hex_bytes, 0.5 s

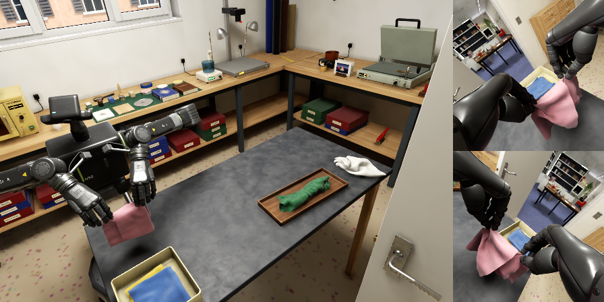R -430 609 605, 26 97 -1, 78 -22 -59, 0, tips 19 40 124, 23 56 127, 4 52 125, -13 47 122, -27 49 110. L -341 610 669, -7 96 -26, -32 22 92, 0, tips 14 -43 124, 24 -51 126, 4 -53 126, -12 -47 122, -28 -49 109. Base. Camera 823, -4 54 84, 100 8 0

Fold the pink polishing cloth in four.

90057D8628F0833838FFF800800800800800800800800800800800800800800800868AA583F72483C7D5FFF7FF8038067F880F7F47F580E7FD800800800800800800800800800
